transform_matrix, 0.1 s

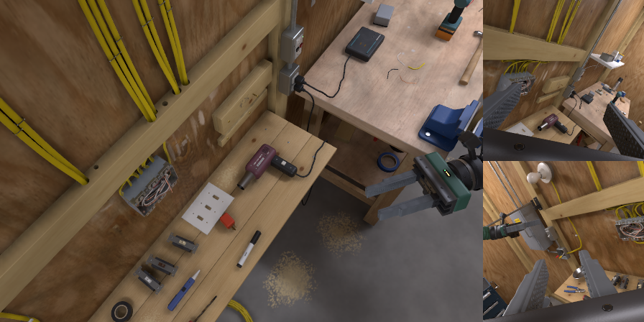R 391 -281 1418, 45 88 -12, 85 -47 -24, 43. L 498 229 1418, 61 -78 -14, -75 -62 23, 110. Camera 342 60 2088, 38 -28 -88, -67 -74 -6
right matrix: 0.262 0.852 0.453 0.391 -0.008 -0.467 0.884 -0.281 0.965 -0.235 -0.116 1.418; gripper: 0.043
left matrix: 0.268 -0.749 0.606 0.498 0.040 -0.620 -0.784 0.229 0.963 0.234 -0.136 1.418; gripper: 0.110

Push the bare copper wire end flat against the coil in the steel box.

right matrix: 0.289 0.801 0.524 0.432 0.028 -0.554 0.832 -0.252 0.957 -0.226 -0.183 1.401; gripper: 0.003
left matrix: 0.268 -0.749 0.606 0.499 0.041 -0.619 -0.784 0.229 0.963 0.235 -0.135 1.418
